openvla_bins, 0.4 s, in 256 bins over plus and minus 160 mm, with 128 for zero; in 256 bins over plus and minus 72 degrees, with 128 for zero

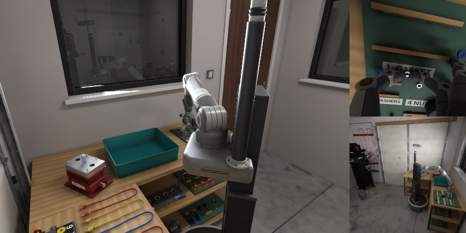R 119 141 1706, 3 93 38, 77 -26 58, 6, tips 0 -17 158, 30 110 168, 0 12 160, -30 110 168. Base. Camera 753, 0 -94 -35

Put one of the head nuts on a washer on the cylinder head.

128 118 124 128 128 128 0 128 128 128 128 124 131 128 128 128 128 124 131 128 128 128
